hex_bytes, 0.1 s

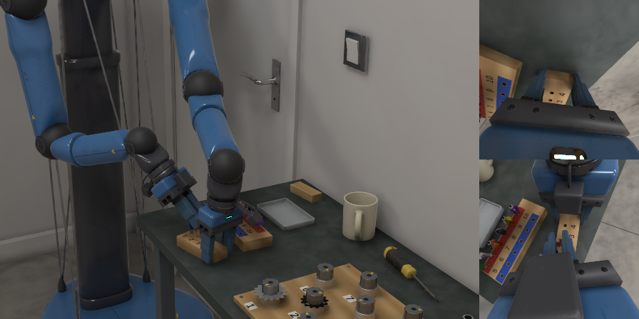R -86 822 1636, 61 72 -33, -49 0 -87, 14. L -45 872 1577, -10 99 10, -73 0 -68, 49. Camera 1671, 0 38 93, 100 -1 0

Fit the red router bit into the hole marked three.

8388017C6800800800FFF800800800800800800954
